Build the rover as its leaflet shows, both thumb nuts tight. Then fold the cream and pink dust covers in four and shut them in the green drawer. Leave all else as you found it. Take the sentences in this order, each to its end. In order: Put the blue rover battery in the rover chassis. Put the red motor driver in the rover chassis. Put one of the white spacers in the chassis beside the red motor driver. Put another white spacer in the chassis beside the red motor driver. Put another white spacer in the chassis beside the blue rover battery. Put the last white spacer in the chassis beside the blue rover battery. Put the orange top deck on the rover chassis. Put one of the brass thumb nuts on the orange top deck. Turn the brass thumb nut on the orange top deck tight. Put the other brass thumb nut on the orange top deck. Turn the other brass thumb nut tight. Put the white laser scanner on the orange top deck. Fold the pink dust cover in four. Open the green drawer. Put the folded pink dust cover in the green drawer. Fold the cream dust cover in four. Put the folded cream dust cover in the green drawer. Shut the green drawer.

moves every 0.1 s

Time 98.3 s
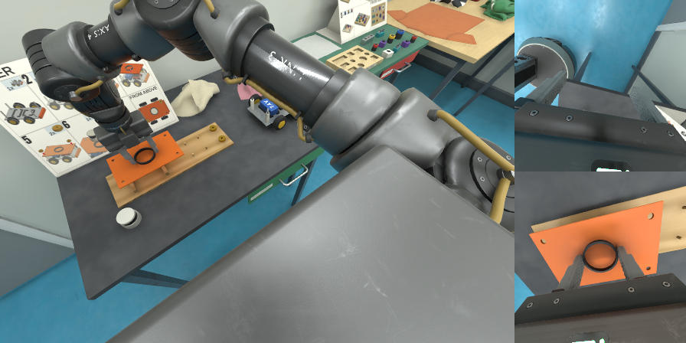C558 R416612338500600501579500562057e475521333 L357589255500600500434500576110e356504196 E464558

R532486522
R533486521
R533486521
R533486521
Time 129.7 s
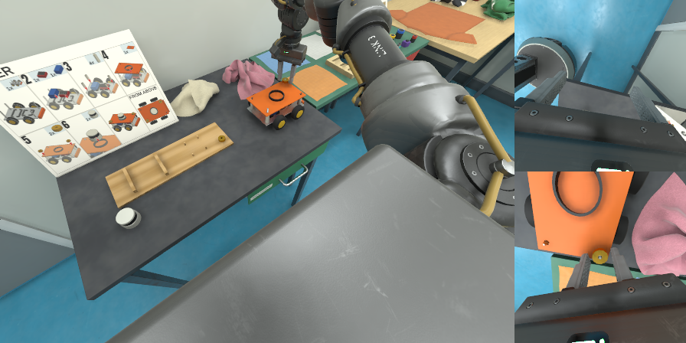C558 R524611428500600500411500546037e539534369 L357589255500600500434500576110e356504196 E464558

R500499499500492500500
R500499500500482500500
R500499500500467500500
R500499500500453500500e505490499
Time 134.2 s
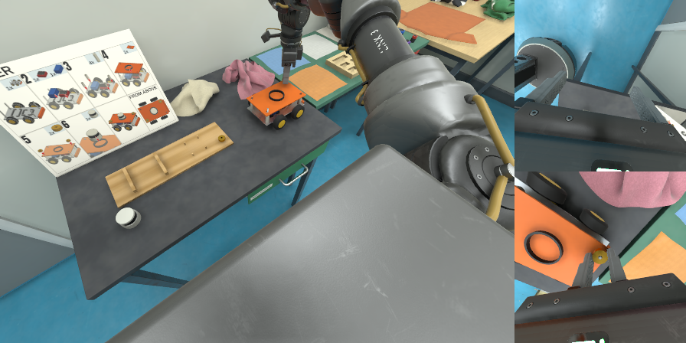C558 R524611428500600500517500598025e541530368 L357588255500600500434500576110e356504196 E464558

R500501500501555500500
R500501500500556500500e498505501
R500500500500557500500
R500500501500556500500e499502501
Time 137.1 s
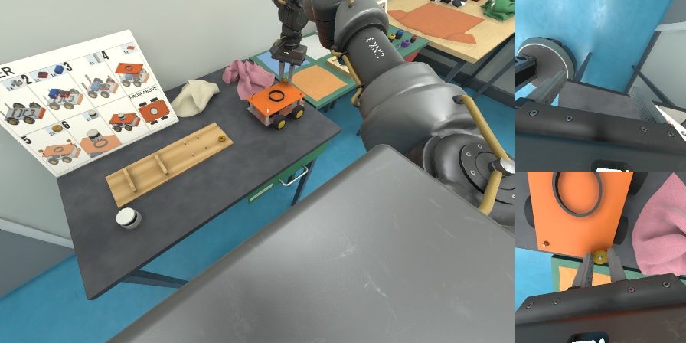C558 R524611428500600500411500546025e538535369 L357589255500600500434500576110e356504196 E464558

hold
hold
hold
R500500500500499500500
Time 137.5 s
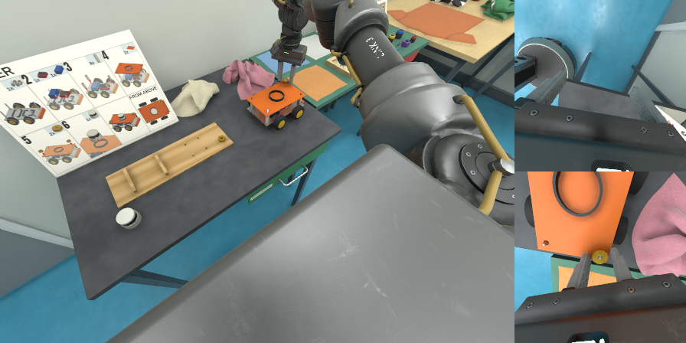C558 R524611428500600500411500546036e538535369 L357589255500600500434500576110e356504196 E464558

R500499500500493500500
R500499500500483500500
R500499500500467500500
R500499500500453500500e509489500
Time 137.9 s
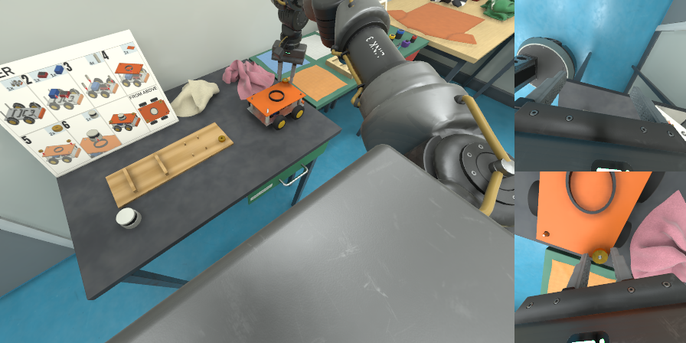C558 R524611428500600500403500522036e539534369 L357589255500600500434500576110e356504196 E464558

R500499499500446500500
R501500499500444500500
R501500500500444500500
R500500500500444500500e501494499
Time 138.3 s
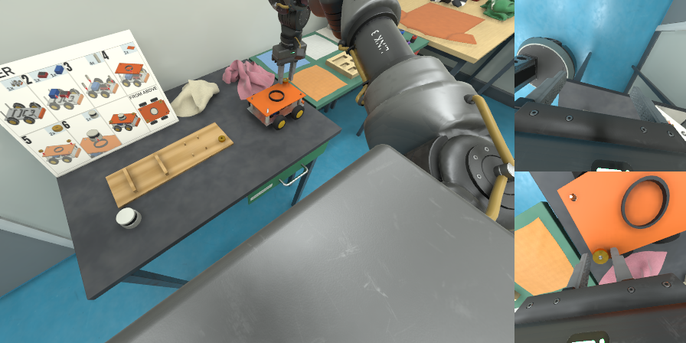C558 R524611428500600500416500446036e541530368 L357589255500600500434500576110e356504196 E464558

R500500500500444500500e502498500
R500500500500445500500
R500500500500445500500e500500500
R500499500500444500500e500501500
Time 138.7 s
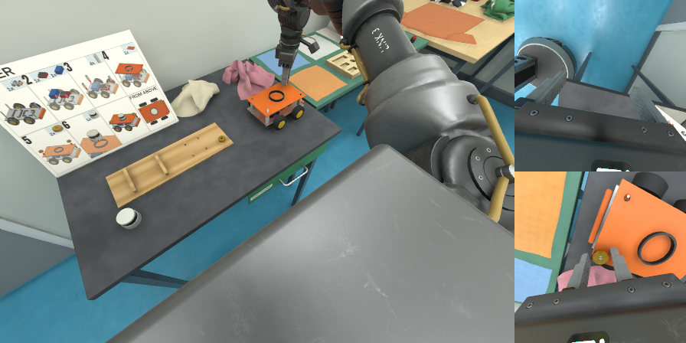C558 R524611428500600500480500402036e541529368 L357589255500600500434500576110e355504196 E464558

R500499500500444500500e501500500
R500500500500444500500e500500500
R500500500500444500500e499501500
R500500500500444500500e499500500
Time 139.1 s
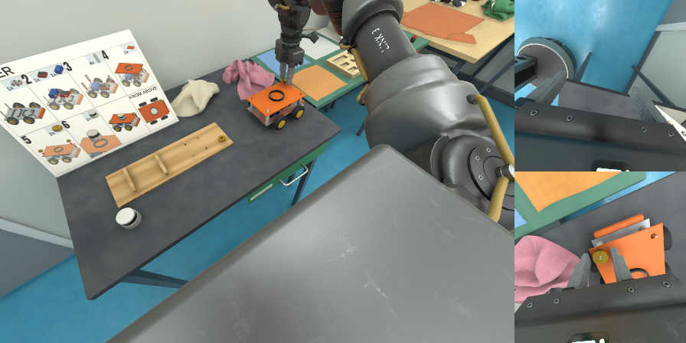C558 R524611428500600500557500418036e541529368 L357589255500600500434500576110e356504196 E464558

R500500500500445500500e501499500
R500500500500444500500e500500500
R500500500500444500500e499501500
R500499500500444500500e501500500
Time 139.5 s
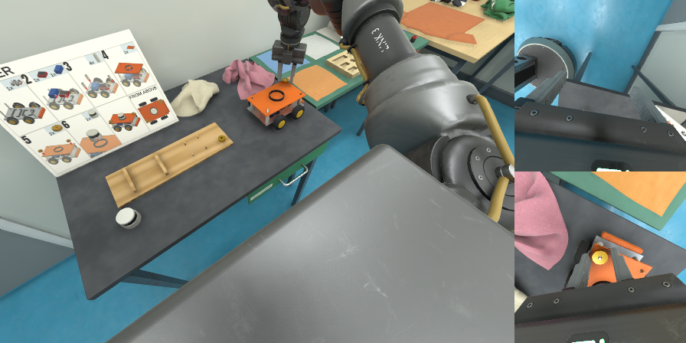C558 R524611428500600500599500483036e541529368 L357589255500600500434500576110e356504196 E464558

R500500500500444500500e501499500
R500500500500444500500e500500500
R500499500500444500500e499500500
R500500500500444500500e500500500
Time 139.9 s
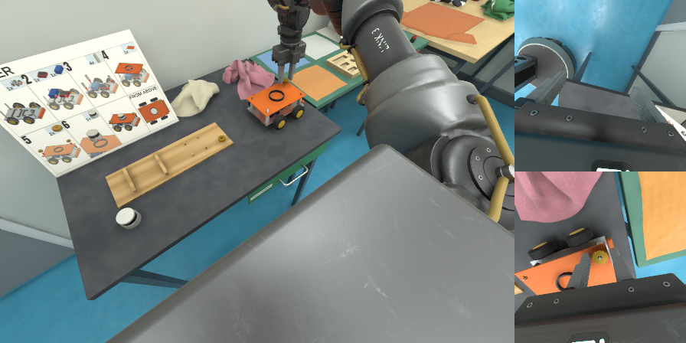C558 R524611428500600500580500560036e541529368 L357589255500600500434500576110e356504196 E464558

R500500500500445500500e500500500
R500500500500444500500e500500500
R501500500500444500500e500500500
R501500499500444500500
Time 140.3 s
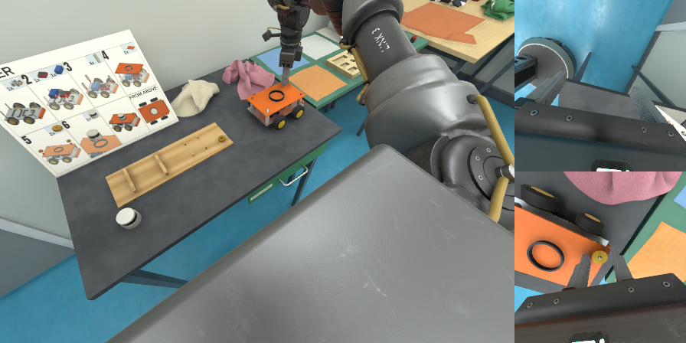C558 R524611428500600500513500599036e542529368 L357589255500600500434500576110e356504196 E464558

R500500499500444500500e501498500
R500499500499448500500
R500500500499466500500
hold
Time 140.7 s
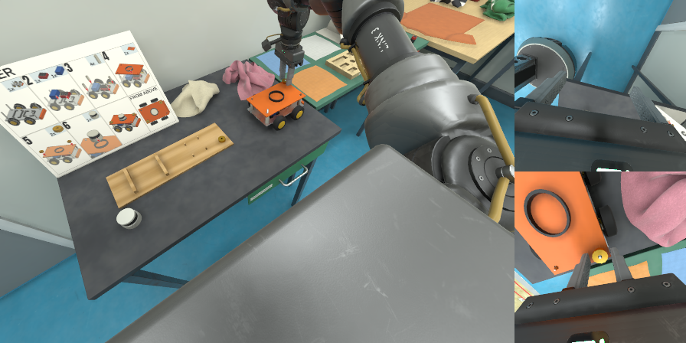C558 R524611428500600500448500585036e541528368 L357589255500600500434500576110e355504196 E464558

hold
R501500500500500500464
hold
R500500500
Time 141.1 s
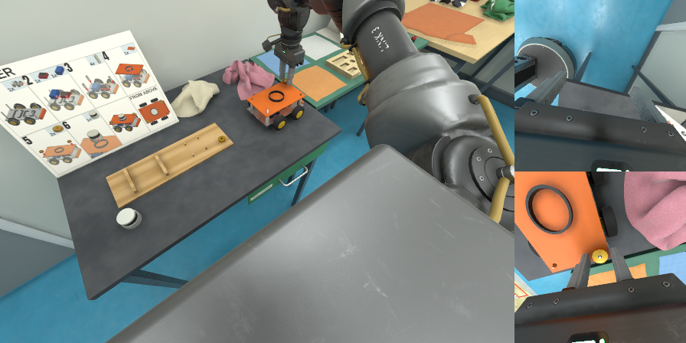C558 R524611428500600500446500584035e541528368 L357589255500600500434500576110e355504196 E464558

hold
hold
hold
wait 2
R500500500500508500500
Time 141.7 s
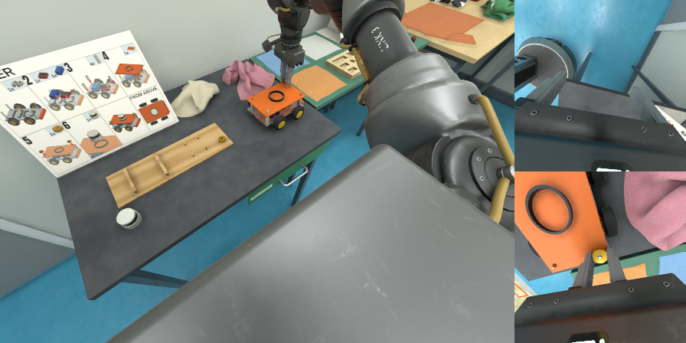C558 R524611428500600500446500584023e541528368 L357589255500600500434500576110e355504196 E464558

R500501500500518500500
R499501500500534500500
R499501500501548500500
R499501500501555500500
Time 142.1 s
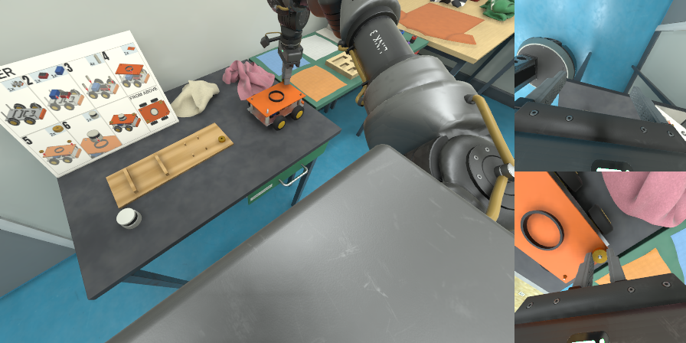C558 R524612428500600500487500599023e541530368 L357589255500600500434500576110e355504196 E464558

R499501500500556500500
R499501500500556500500
R499501501501556500500e501505501
R499501501501557500500e504499500
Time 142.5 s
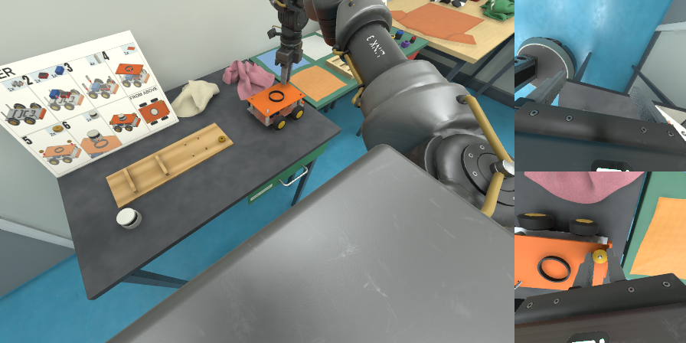C558 R524611428500600500562500578023e539534369 L357589255500600500434500576110e355504196 E464558

R500501501501556500500e504499500
R500501501500557500500e503499501
R500501501500556500500
R500501502500555500500e500501501
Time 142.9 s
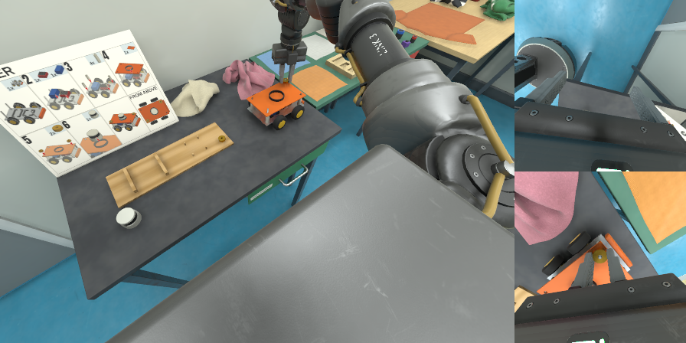C558 R524611428500600500600500509023e540533369 L357589255500600500434500576110e356504196 E464558

R500501502500556500500e502499501
R500501502501556500500
R501501502500556500500e500500500
R501501501500556500500e500498499
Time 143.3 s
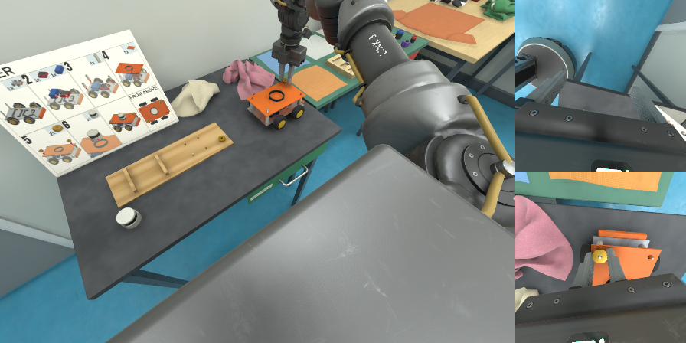C558 R524611428500600500576500435023e540533369 L357589255500600500434500576110e356504196 E464558

R501501501500556499500e502499501
R501501501500556499500e500501501
R501501501500556499500e500500501
R502501501500556500500
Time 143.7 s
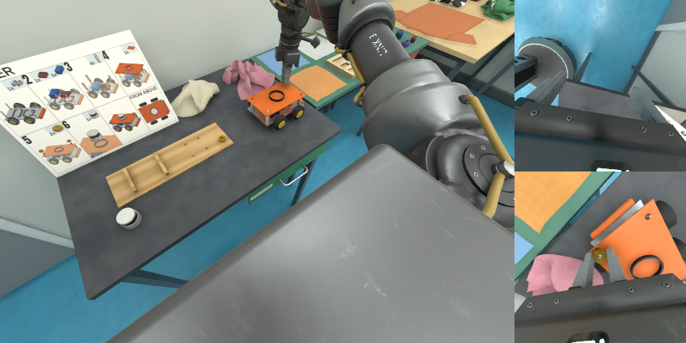C558 R524611428500600500506500400023e540533369 L357589255500600500434500576110e356504196 E464558

R502501500500556500500e500500499
R501501500500556499500e500499500
R501501500500557499500e499499500
R501501500500556500500e500501500
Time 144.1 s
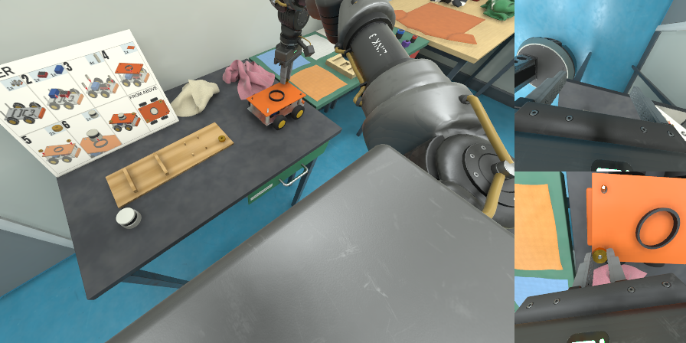C558 R524611428500600500432500426023e540533369 L357589255500600500434500576110e356504196 E464558

R501501499500556500500e502500500
R501501499500556500500e499501499
R501500499500556500500e501501500
R501500499500556500500e499503500
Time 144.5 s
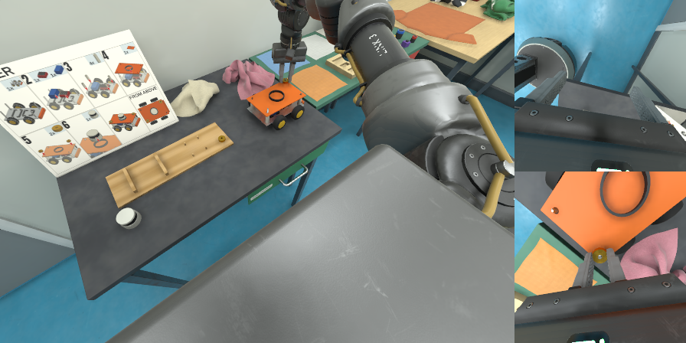C558 R524611428500600500400500497023e540533369 L357589255500600500434500576110e356504196 E464558

R500500499500553500500
R500500499500535500500
hold
hold
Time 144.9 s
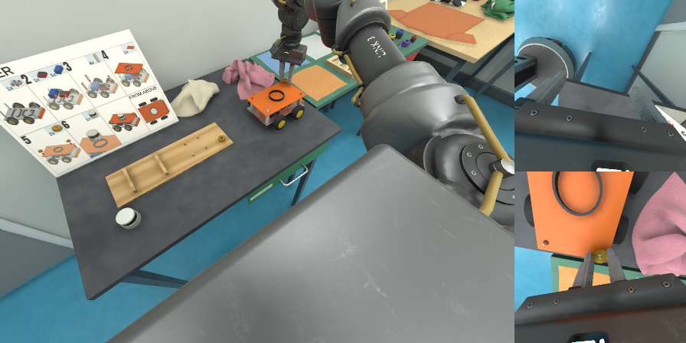C558 R524611428500600500411500546023e539535369 L357589255500600500434500576110e356504196 E464558

hold
R500500499500500500513
hold
hold
hold
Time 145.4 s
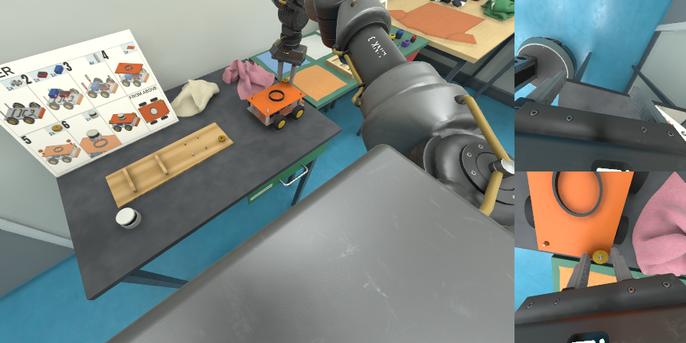C558 R524611428500600500411500547036e539535369 L357589255500600500434500576110e356504196 E464558

R500500500500495500500
R500500500500488500500
R500499500500475500500e503493499
R500499500500459500500
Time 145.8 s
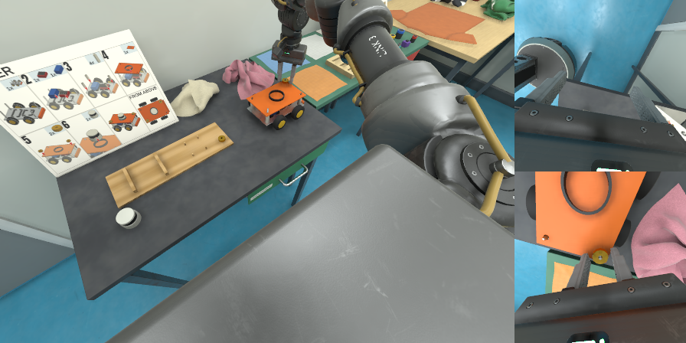C558 R524611428500600500405500530036e540534369 L357589255500600500434500576110e356504196 E464558

R500499500500448500500
R500500500500445500500
R500500500500444500500
R500500500500444500500
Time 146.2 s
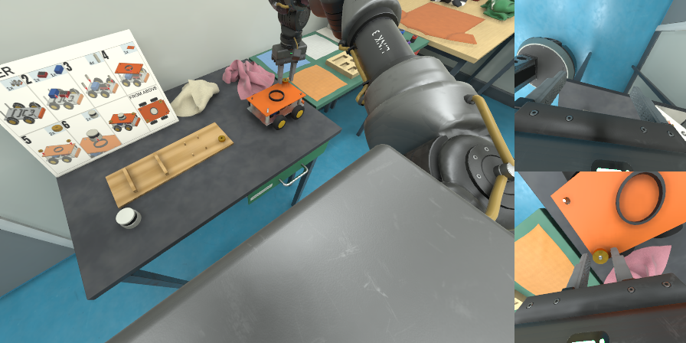C558 R524611428500600500406500465036e542530368 L357589255500600500434500576110e356504196 E464558

R500499500500444500500e500498500
R500499500500444500500
R500500500500444500500e499501500
R500501500500444500500
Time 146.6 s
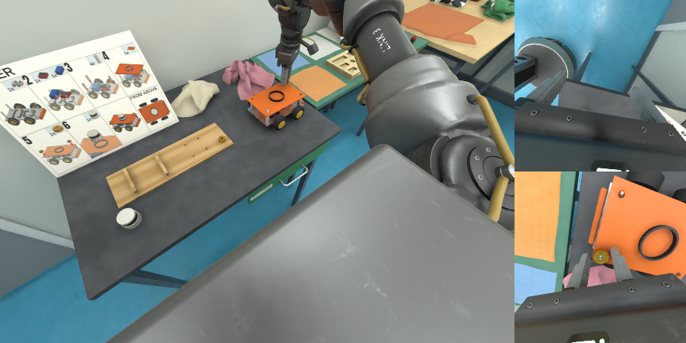C558 R524611428500600500470500405036e542529368 L357589255500600500434500576110e355504196 E464558

R500500500500444500500e498502500
R500499500500444499500
R500500500500444500500e499501500
R500500499500444500500e500501500
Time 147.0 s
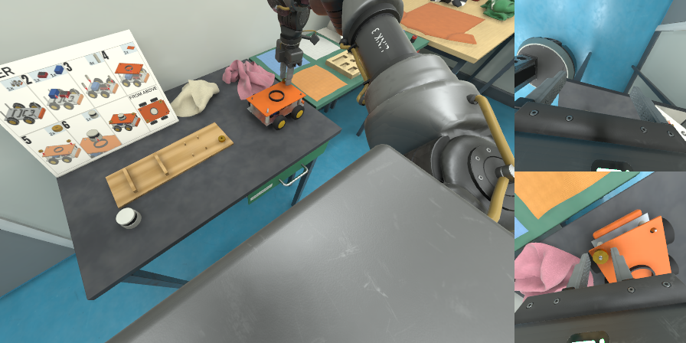C558 R524611428500600500548500412036e541529368 L357589255500600500434500576110e356504196 E464558

R501500500500444500500e499501500
R500500500500443500500e500499500
R500500500500444500500e500500500
R500499500500445500500e500500500
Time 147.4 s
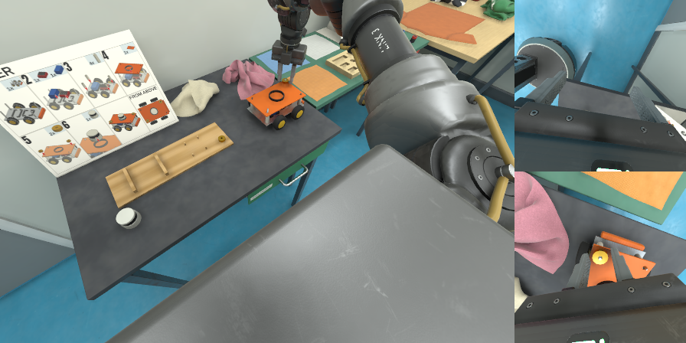C558 R524611428500600500596500473036e541529368 L357589255500600500434500576110e356504196 E464558

R500499500500444500500e499501500
R500500500500444500500e501499500
R500501499500444500500e501500500
R500500500500444500500e500500500
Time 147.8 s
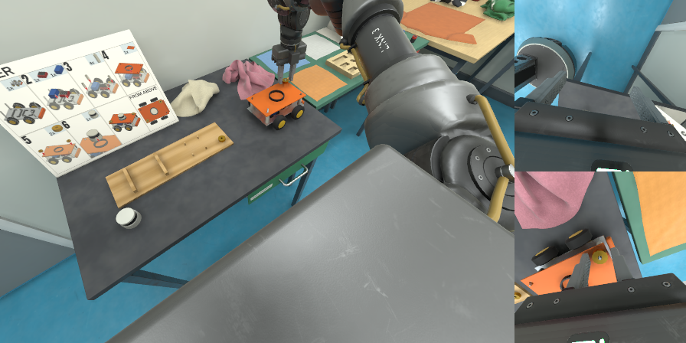C558 R524611428500600500586500551036e542529368 L357589255500600500434500576110e356504196 E464558

R500500500500444500500e500500500
R500499500500444500500e500500500
R500499500500443500500e500500500
R501500500500444500500e500500500
